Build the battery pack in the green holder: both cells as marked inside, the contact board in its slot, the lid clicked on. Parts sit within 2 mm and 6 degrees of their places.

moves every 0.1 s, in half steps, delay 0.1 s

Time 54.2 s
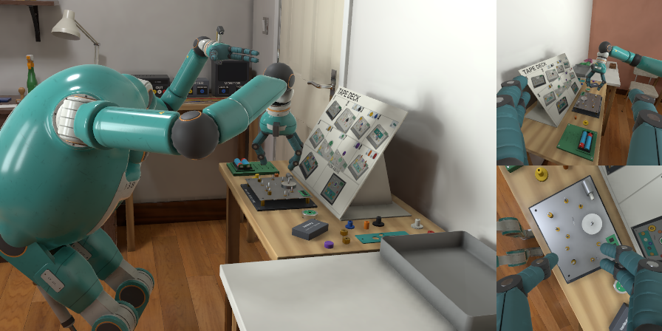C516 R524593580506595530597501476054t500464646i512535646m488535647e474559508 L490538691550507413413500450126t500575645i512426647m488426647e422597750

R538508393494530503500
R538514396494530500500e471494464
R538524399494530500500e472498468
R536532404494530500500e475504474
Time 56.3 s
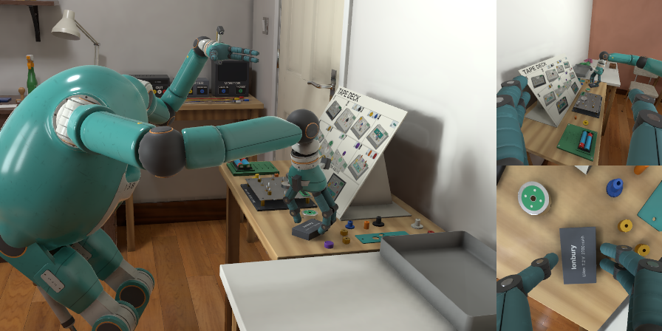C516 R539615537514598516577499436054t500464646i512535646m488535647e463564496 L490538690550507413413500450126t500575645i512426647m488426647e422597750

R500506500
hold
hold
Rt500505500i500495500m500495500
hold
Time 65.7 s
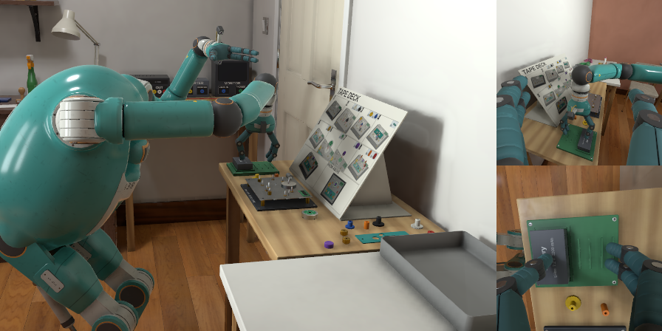C516 R509610657492597522597503522069t500456645i512542647m488542646e487563576 L490538690550507413413500450126t500575645i512426647m488426647e422597750

R501526501t500488502i500512500m500513500
R501518499t500477501i500520500m500521500
R496506493501500487500t500465498i500526500m500526500
R487490485502502486500t500470498i500522499m500521499
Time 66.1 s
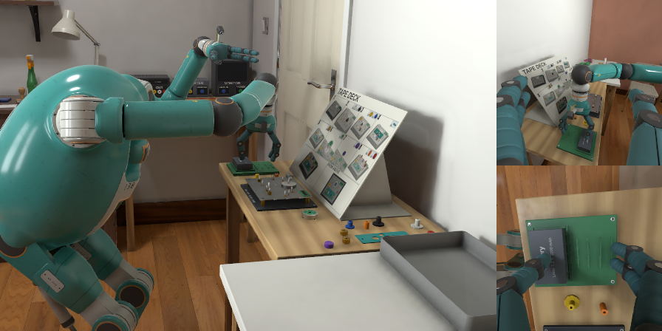C516 R510609657493597522598502522092t500448647i512556647m488557647e487563575 L490538691550507413413500450126t500575645i512426647m488426647e422597750

R479468472504504482500t500485498i500513499m500513499
R473448461505504480500t500496500m500505500
R465446450505504477500t500501500
R460448440506506476500t500501500
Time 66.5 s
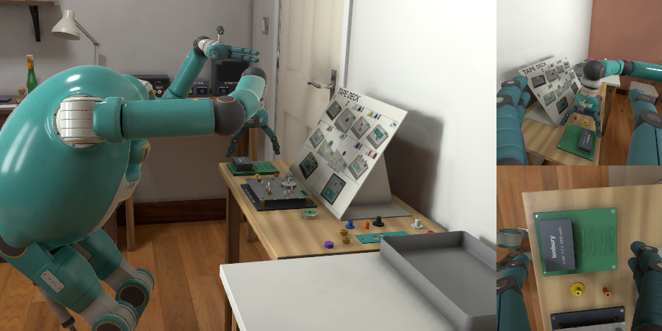C516 R505602651506597525598489519126t500423645i512574646m488574646e489558562 L490538691550507413413500450126t500575645i512426647m488426647e422597750

R456450436508506474500
R457452437508506474500
R460458446505504477500
R468466456504504482500
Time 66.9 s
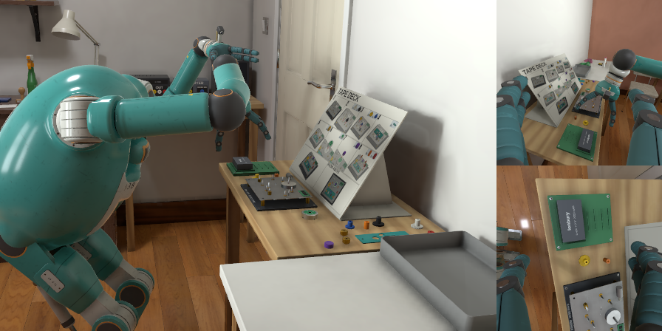C516 R497591637527592530594469513126t500425645i512574646m488574647e488552546 L490538690549507413413500450126t500575645i512426647m488426647e422597750

R478476468503502489500
R487486479501502493500
R493492490
hold
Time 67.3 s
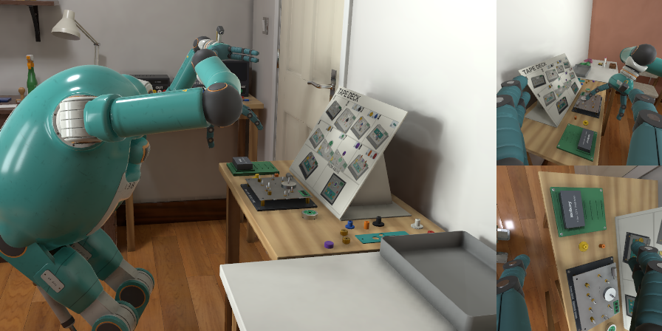C516 R493586631535588531591460510126t500425645i512574646m488574647e487549541 L490538690550507413413500450126t500575645i512426647m488426647e422597750

hold
hold
hold
hold
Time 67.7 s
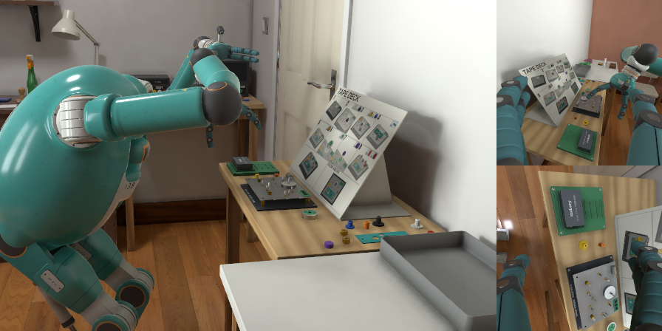C516 R492586631535589531591460511126t500425645i512574646m488574647e487549541 L490538691550507413413500450126t500575645i512426647m488426647e422597750

hold
hold
hold
hold
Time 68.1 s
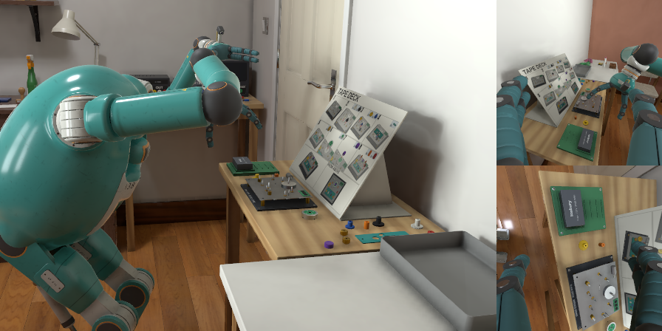C516 R492586631535589531591460511126t500425645i512574646m488574647e487549541 L490538691550507413413500450126t500575645i512426647m488426647e422597750

done
